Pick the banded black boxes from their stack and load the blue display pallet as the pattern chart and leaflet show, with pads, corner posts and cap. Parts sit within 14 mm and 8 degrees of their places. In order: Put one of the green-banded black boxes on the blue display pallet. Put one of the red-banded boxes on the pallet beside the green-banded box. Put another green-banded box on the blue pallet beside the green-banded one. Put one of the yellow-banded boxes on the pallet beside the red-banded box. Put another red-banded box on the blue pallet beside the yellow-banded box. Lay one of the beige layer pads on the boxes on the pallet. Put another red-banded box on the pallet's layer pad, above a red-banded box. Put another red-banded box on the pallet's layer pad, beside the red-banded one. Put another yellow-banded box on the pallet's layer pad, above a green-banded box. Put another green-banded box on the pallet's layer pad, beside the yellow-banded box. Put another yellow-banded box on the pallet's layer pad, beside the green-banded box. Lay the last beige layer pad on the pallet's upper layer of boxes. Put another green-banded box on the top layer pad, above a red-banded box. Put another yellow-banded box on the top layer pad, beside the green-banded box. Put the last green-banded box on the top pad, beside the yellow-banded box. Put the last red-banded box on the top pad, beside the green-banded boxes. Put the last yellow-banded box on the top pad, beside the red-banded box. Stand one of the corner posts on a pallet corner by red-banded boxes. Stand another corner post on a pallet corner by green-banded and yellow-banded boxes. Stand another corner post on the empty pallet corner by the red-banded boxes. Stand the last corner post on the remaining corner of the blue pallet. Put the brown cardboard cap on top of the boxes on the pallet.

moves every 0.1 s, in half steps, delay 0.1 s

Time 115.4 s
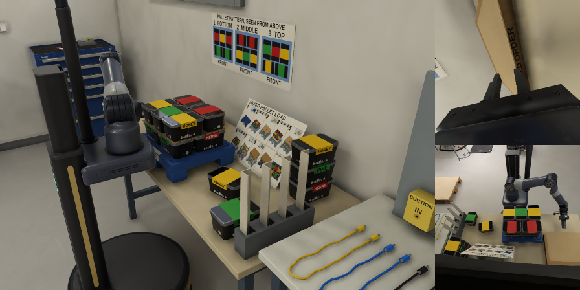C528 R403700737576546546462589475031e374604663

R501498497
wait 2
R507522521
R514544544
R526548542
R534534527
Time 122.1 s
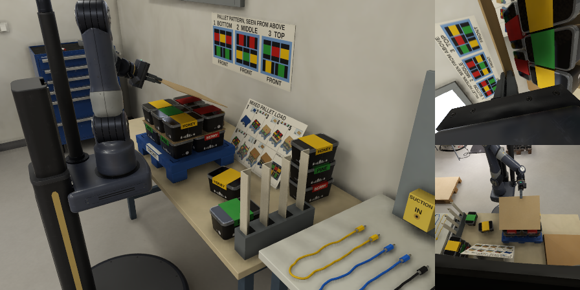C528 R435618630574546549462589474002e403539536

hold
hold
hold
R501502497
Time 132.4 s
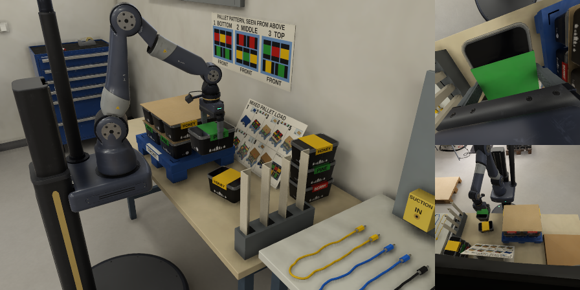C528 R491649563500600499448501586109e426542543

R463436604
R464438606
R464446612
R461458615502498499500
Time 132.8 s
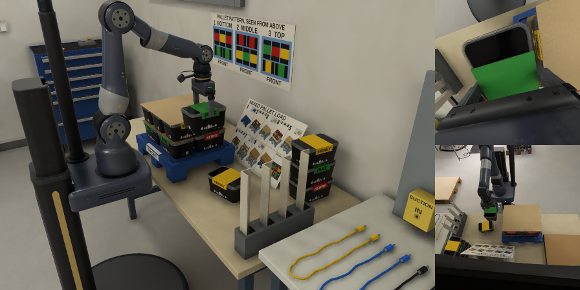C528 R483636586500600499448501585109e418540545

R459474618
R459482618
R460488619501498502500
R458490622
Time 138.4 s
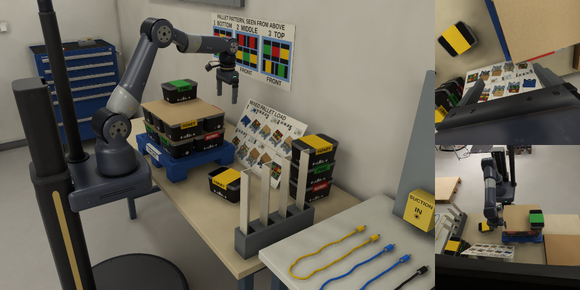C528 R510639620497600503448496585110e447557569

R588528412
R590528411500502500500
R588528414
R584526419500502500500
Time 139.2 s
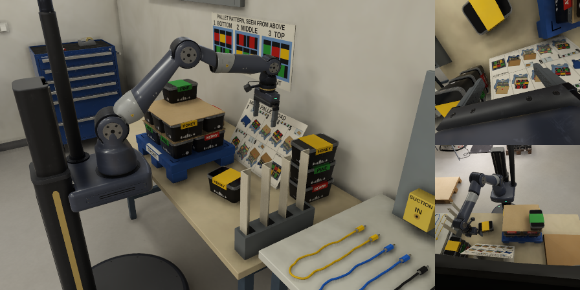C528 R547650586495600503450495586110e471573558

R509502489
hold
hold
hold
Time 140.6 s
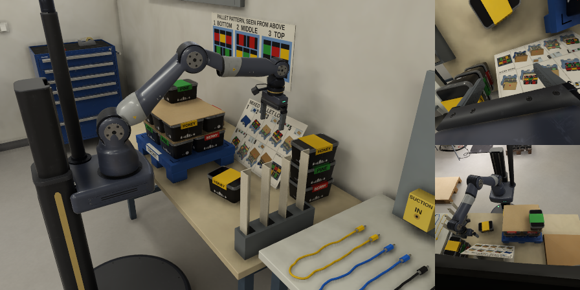C528 R554651580495600503450495586110e478575554

B521448499
B523443499
B523444500
B521448500
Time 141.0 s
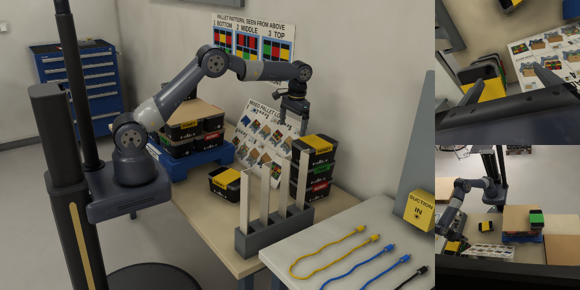C528 R573652564495600503450495587110e496576539

B519454500
B514465499
B510476500
B505488500
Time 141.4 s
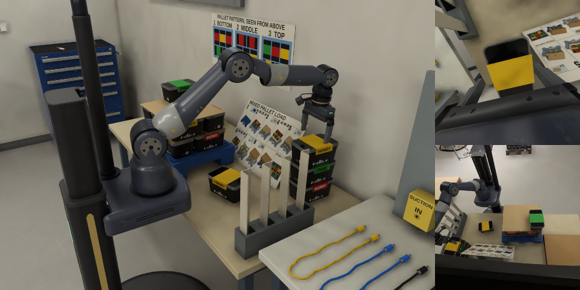C528 R590652550495600504450494587110e513575525

hold
hold
hold
hold
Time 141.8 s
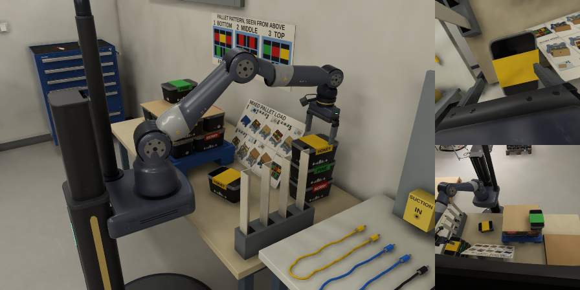C528 R592651548495600503450495587110e515575523

R498498520509508501500
R495496537515514502500
R494498529511510501500
hold
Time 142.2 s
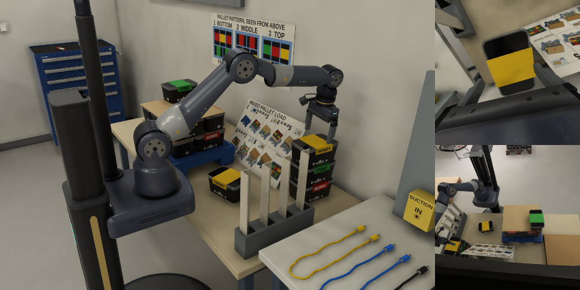C528 R592651552494599509455489589110e515576523

hold
hold
hold
R501516502
R501532504
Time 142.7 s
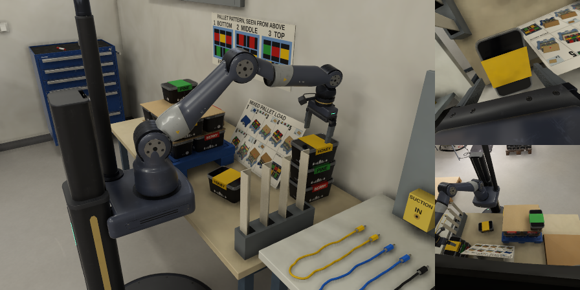C528 R592652553495599511456488589110e515575523

R499536503
R496528501
R495514504
R496508508
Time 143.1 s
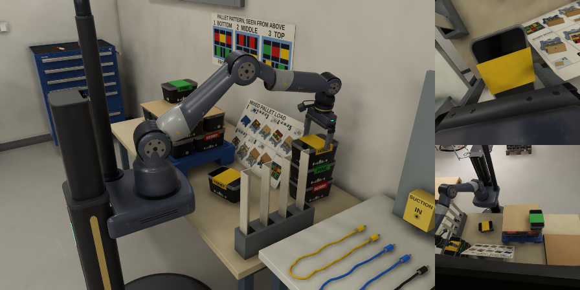C528 R592659554494599511456488589110e517578524

R495508506492500496500
R496512501487500493500
R498518501487500492500
R499520498487500493500
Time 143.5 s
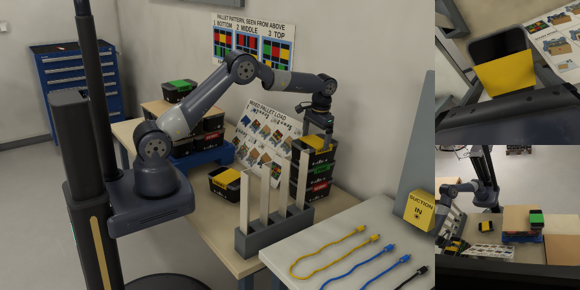C528 R591661555498600504456495590110e516577526

R499512498
R499504498497500499482
hold
hold
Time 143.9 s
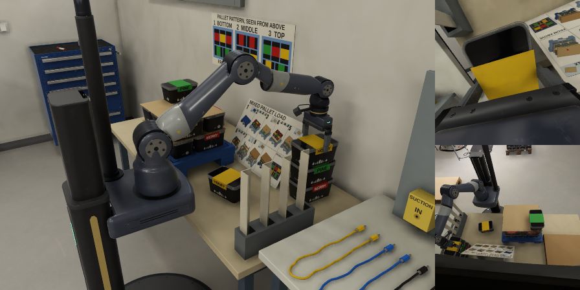C528 R591664555500600500456500590109e516578528

hold
R497496499
R497474499500500500500
R496446499
R487410504502496499500
R474388510500492500500
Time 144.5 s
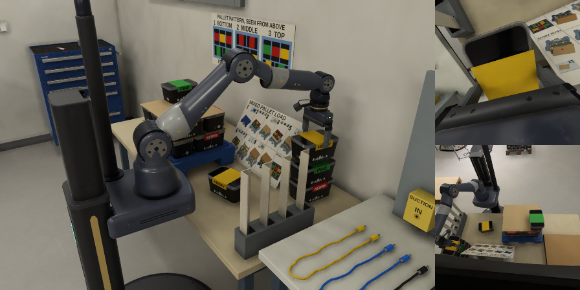C528 R591657555500600500455500589109e515576528

R457382522499488498500
R439392534499482498500
R418416545500476500500
R401440552500472500500
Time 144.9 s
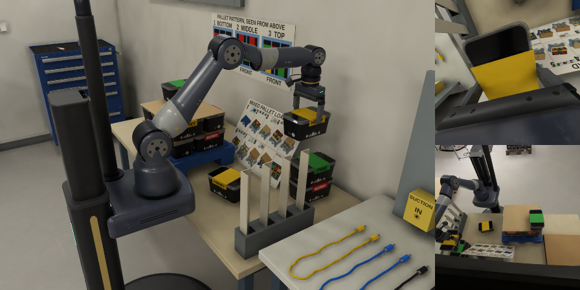C528 R580634561500600499446501584109e505566527

R392462557500470500500
R391472559500468500500
R389478562501468502500
R389478562501468502500
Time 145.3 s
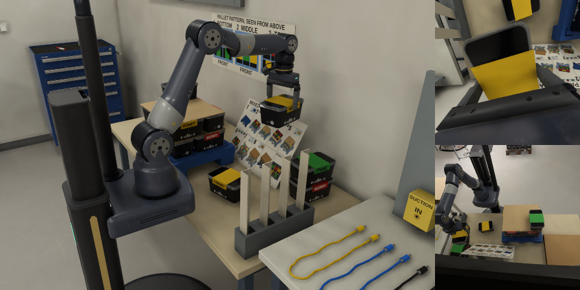C528 R560628572501600499430501571109e489554529

R387480561500468500500
R387480561500468500500
R387480561501468502500
R390478557501470502500
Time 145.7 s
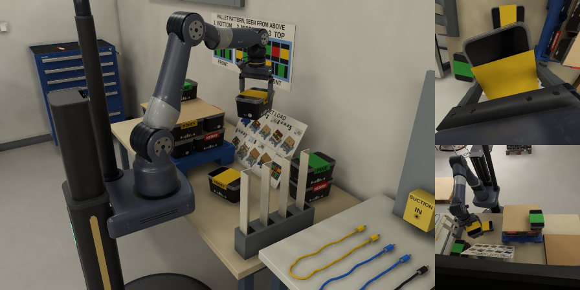C528 R533624587500600499413501550109e475548529

R390478557502470499500
R388476558502468499500
R386476559501468502500
R388476558501470502500
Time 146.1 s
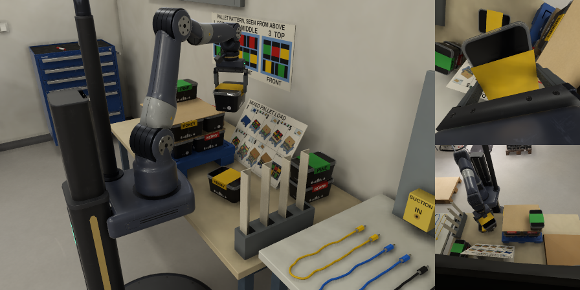C528 R509620600501600500404501528109e464545530

R386476557500468500500
R384474557500468500500
R387472554501470502500
R387472554501470502500
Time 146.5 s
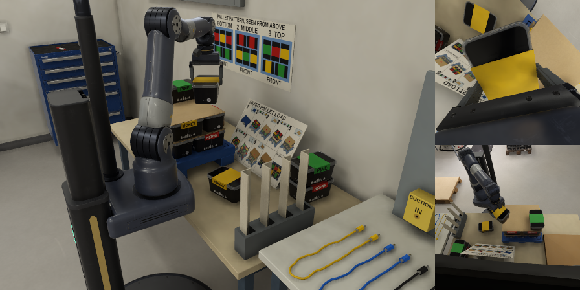C528 R484616613501600499400501505109e457545533

R387472554500468500500
R385472555502468499500
R383474555503468501500
R384478557501468502500
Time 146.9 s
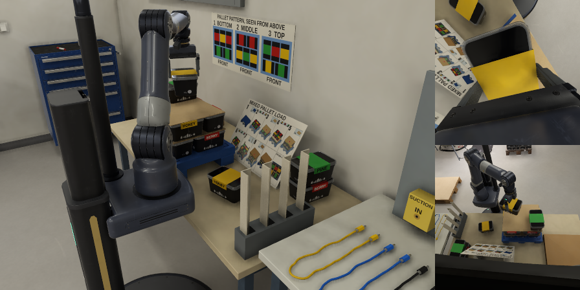C528 R462612623501600500401501484109e450547539

R390486557500470500500
R393494559500470500500
R399514559501470502500
R410536555501472502500
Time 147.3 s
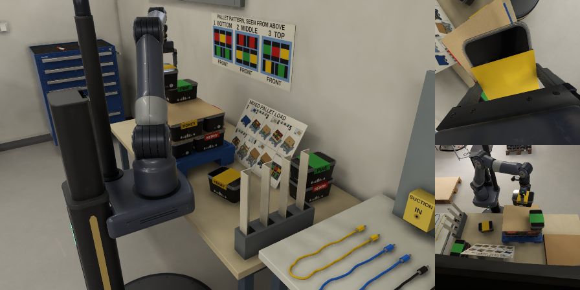C528 R437609636501600499408500461109e442553552

R438560544502480499500
R466576532502486499500
R488570521501492502500
R498550513500496500500
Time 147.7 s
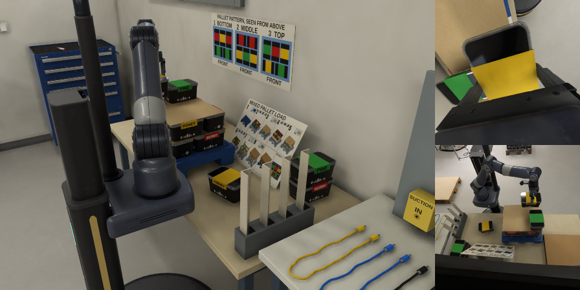C528 R422624647501600500416500446109e436562562

R502522506500498500500
R502504499
hold
hold
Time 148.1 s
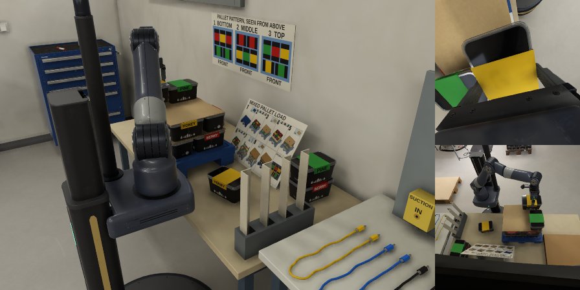C528 R422630649500600500417500444109e435564565

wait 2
R503494495
hold
R503494495
hold
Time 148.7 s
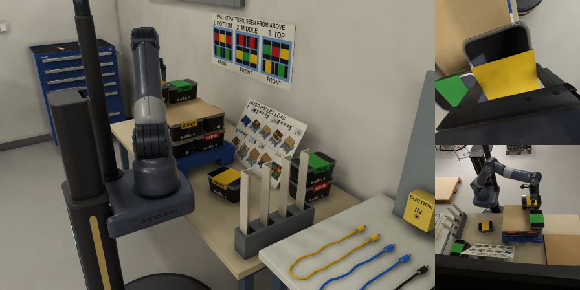C528 R422630648500600500417500445109e436564564

hold
hold
R501508502
R501522504
R505528503
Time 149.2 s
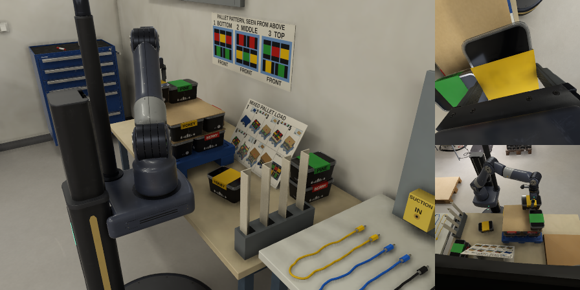C528 R423630648500600500417500445109e436564565

R506526500
R506522500
R504514501
R502504499
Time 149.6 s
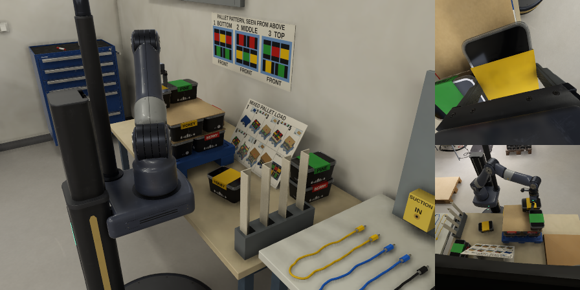C528 R424637649500600500417500445109e436566566

hold
hold
hold
R501500496500500500510
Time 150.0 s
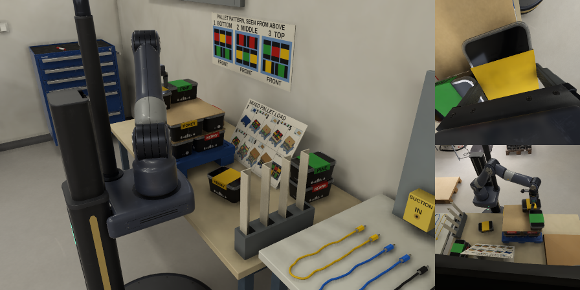C528 R424639650500600500417500445109e436566567

hold
R501494497501500497500
R501482497504500492500
R499476498508500487500
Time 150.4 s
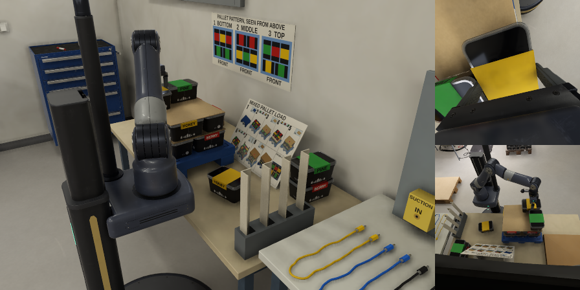C528 R424638649501600500417501444110e436566566

R499478498510500486500
R504484499509502489500
R509490501
R509494501
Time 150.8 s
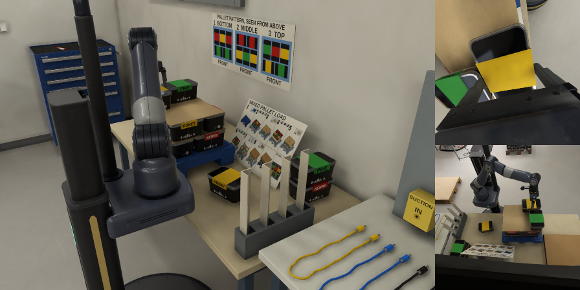C528 R424634650509599507417512445110e434563563

R504490501499500498500
R501476497
R503458495500500500500
R522452485501506502500
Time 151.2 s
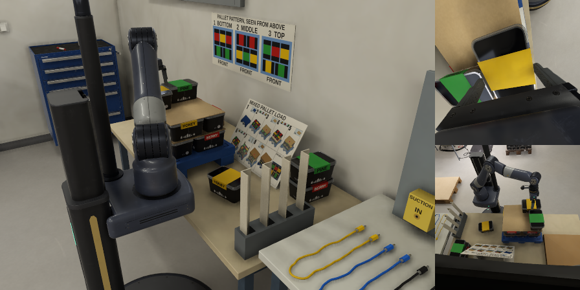C528 R425633650511599507417513445110e434563563

R554464466499516503500
R583480449499524504500
R599500440499528504500
R606510436499530504500
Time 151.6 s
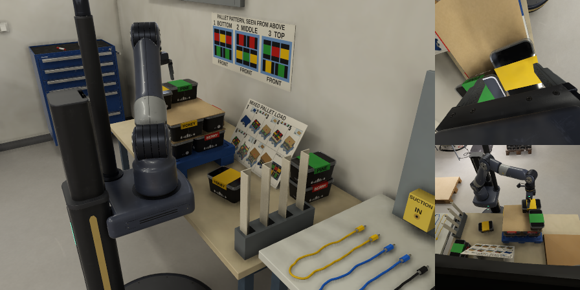C528 R435624644510599505412511454110e439557557

R607516435499530504500
R606520436499530504500
R602526437499528503500
R604530436499528503500
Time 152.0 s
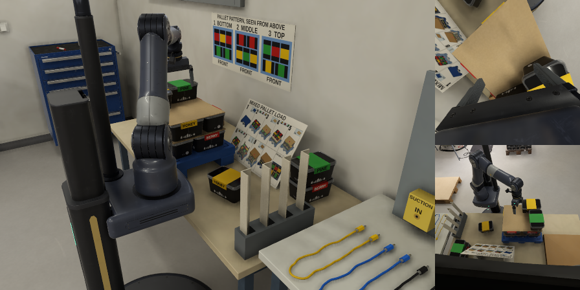C528 R458628631507600503403507475110e448550546

R600530439499530504500
R602532439499530504500
R602532439499530504500
R604534436501530504500
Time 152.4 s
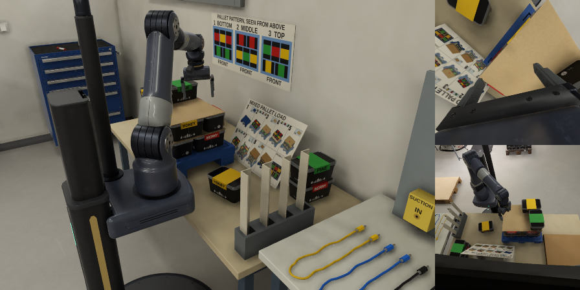C528 R480635618504600501400504497110e456548540

R604534436501530504500
R604532436501530502500
R600532439501528502500
R600532439501528504500
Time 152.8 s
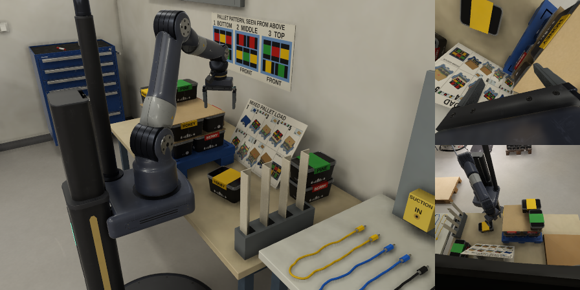C528 R503642604501600502402500520110e465548536

R600532439501530504500
R602532439501530502500
R601532441501530502500
R602532439501530504500
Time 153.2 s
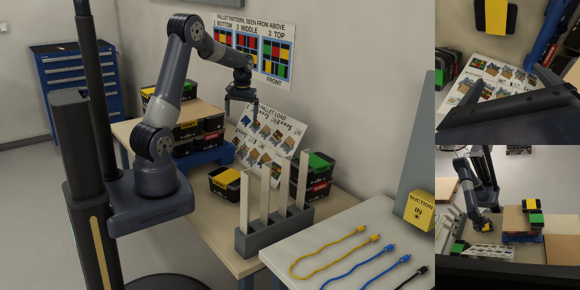C528 R525650591498600503409497541110e476550535

R602532439501530504500
R604534438503530501500
R601534441503530501500
R602532439503530503500
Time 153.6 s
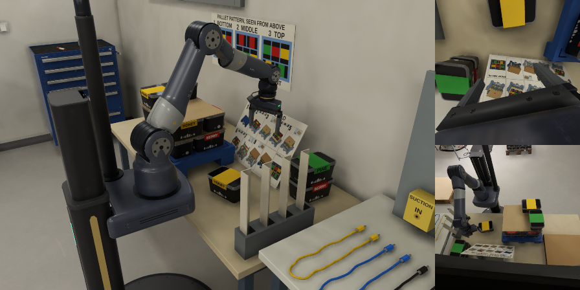C528 R547657579496600505421494560110e490557534

R600532439503530503500
R599532442503530501500
R599532442503530501500
R593530444503528501500
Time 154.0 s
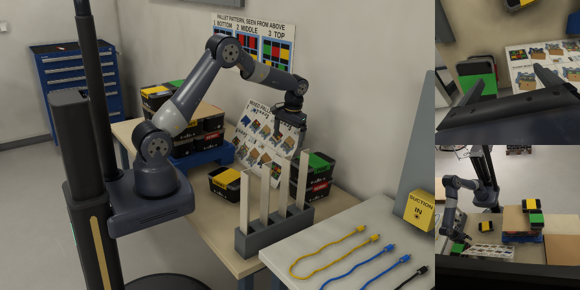C528 R567664567494600507435491575110e505567530

R583526449501526502500
R565520461500520500500
R548514472502514499500
R528508483502508499500
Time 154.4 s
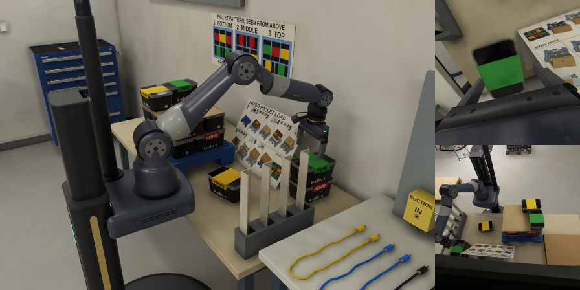C528 R588671556494599510453489587110e517579526

hold
R499500498
hold
hold
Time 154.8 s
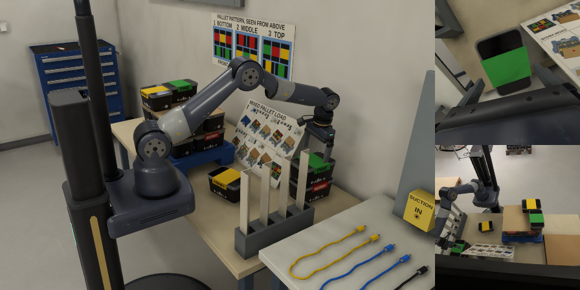C528 R592672554494599511456488589110e520582525

hold
hold
R496498501
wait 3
R500516500
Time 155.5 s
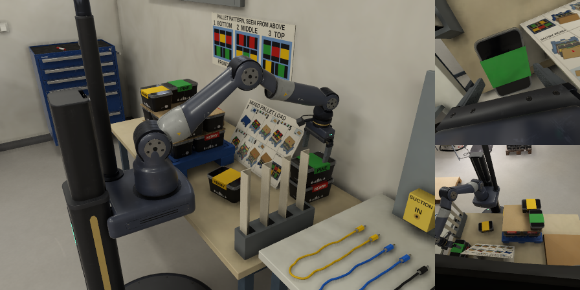C528 R592672554495599511456488589110e519582525

R500532500500498500500
R498536501
R496528501
R495516506
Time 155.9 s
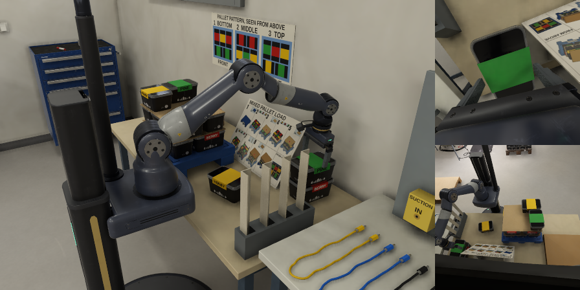C528 R592678554494599511455488588110e521584525

R496508508
R495508506492500496500
R497514503487500493500
R499520503487500493500
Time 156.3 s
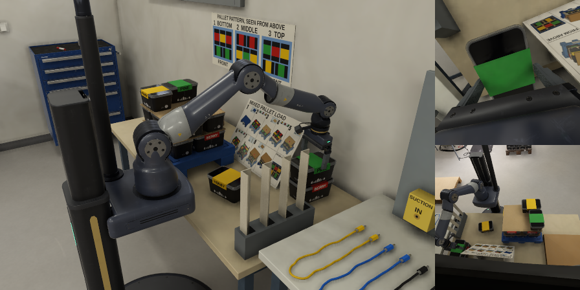C528 R591681555496600507455493589110e521585527

R497522499487500493500
R497512499
R499502498497500499482
hold
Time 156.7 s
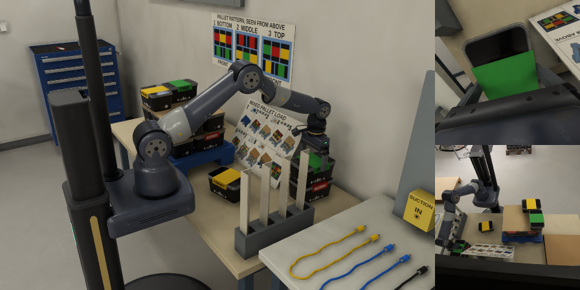C528 R591684555500600500454500589110e520586530

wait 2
R499496498
R497474499
R495448497
R484416497502496499500
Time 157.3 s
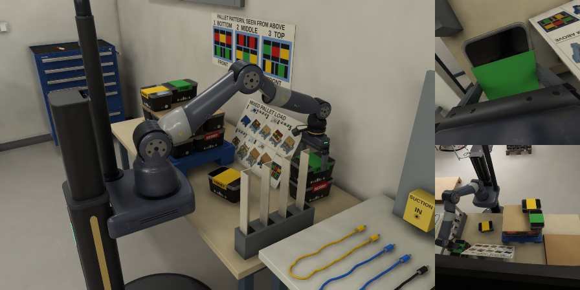C528 R591683555499600499454500589109e520586530

R470396497502490499500
R451388497499486498500
R434392496500482500500
R418402498500476500500
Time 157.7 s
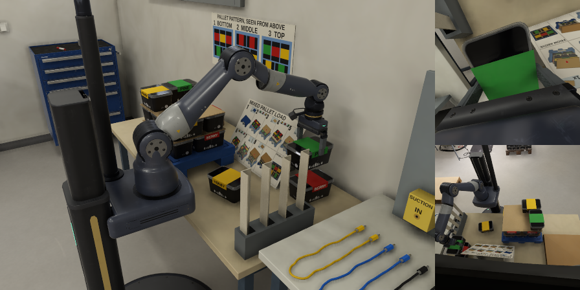C528 R585664555500600500449500586109e512572527

R406420502500472500500
R393444513500468500500
R383460520500464500500
R379470527498462501500
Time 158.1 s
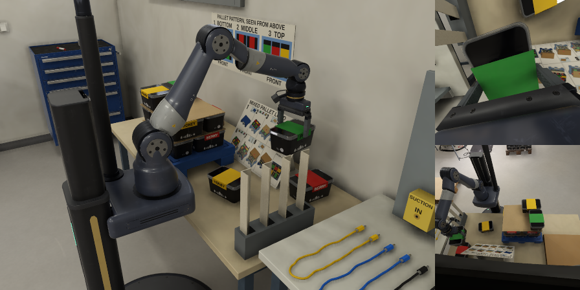C528 R566648555501600500432500574109e494556524

R382472533499462503500
R384472538501462502500
R386472544500462500500
R384470551500462500500
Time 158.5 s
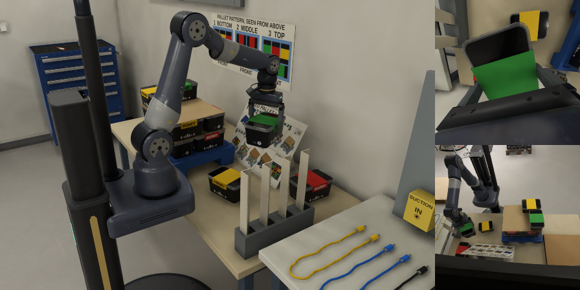C528 R540642562500600500414500552109e476546522

R390472555501462502500
R394472556501462502500
R393472561500460500500
R394472563500462500500
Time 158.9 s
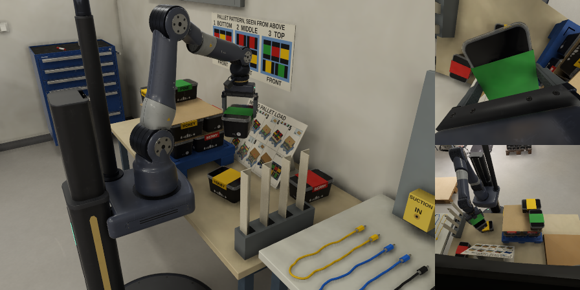C528 R519638572500600500404500529109e462542519

R394476564501462502500
R397478566501462502500
R395482566501460502500
R395486566502462499500
